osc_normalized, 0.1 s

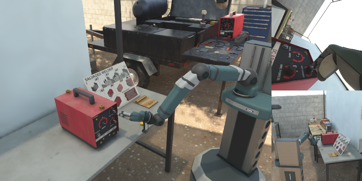R 811 -269 184, 62 -78 11, 61 57 56, 0, tips 21 44 80, 17 48 124, 6 44 74. Base. Camera 1276 574 816, -50 -73 -46, -82 58 -2

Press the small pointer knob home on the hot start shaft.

[0.006, -0.016, -0.002, 0.000, 0.000, -0.008, 1.00, 0.000, 0.000, 0.000, 0.000, 0.000, 0.000, 0.000, 0.000, 0.000, 0.000, 0.000, 0.000]
